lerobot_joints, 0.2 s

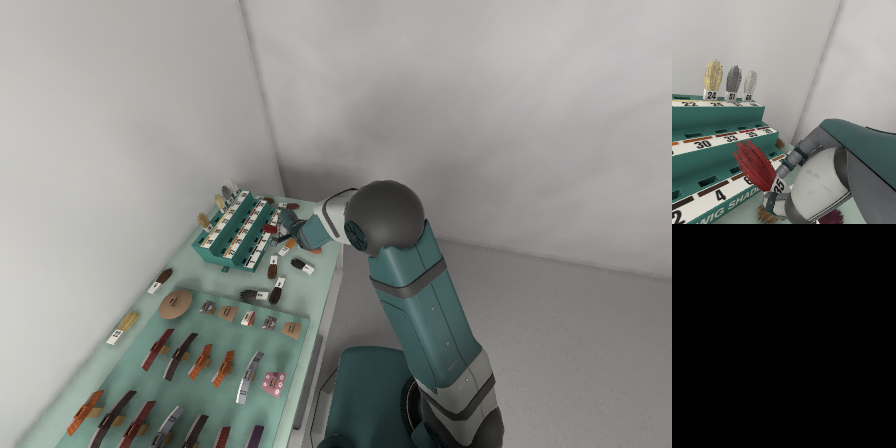R joints -49 37 111 -28 31, 460 506 84, 5 53 -85, 88 38 29, 10, tips 15 29 124, 16 63 125, 6 45 63. Torso joints 478. Base. Head 13 50. Camera 15 191 715, 63 15 -77, 23 -97 0
{"j1.pos": -49.0, "j2.pos": 36.6, "j3.pos": 111.2, "j4.pos": -27.6, "j5.pos": 31.3, "grip.pos": 10, "thumb_x.pos": 14.8, "thumb_y.pos": 29.3, "thumb_z.pos": 123.6, "index_x.pos": 16.0, "index_y.pos": 63.4, "index_z.pos": 124.9, "middle_x.pos": 6.5, "middle_y.pos": 44.7, "middle_z.pos": 63.4, "t1.pos": 477.8, "forward.pos": 0.0, "left.pos": 0.0, "turn_left.pos": 0.0, "pan.pos": 13.3, "tilt.pos": 50.0}

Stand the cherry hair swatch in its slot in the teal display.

{"j1.pos": -49.1, "j2.pos": 41.1, "j3.pos": 106.3, "j4.pos": -32.3, "j5.pos": 45.0, "grip.pos": 0, "thumb_x.pos": 16.1, "thumb_y.pos": 38.7, "thumb_z.pos": 121.0, "index_x.pos": 17.2, "index_y.pos": 54.3, "index_z.pos": 122.1, "middle_x.pos": 6.4, "middle_y.pos": 44.9, "middle_z.pos": 63.1, "t1.pos": 477.8, "forward.pos": 0.0, "left.pos": 0.0, "turn_left.pos": 0.0, "pan.pos": 13.4, "tilt.pos": 50.0}
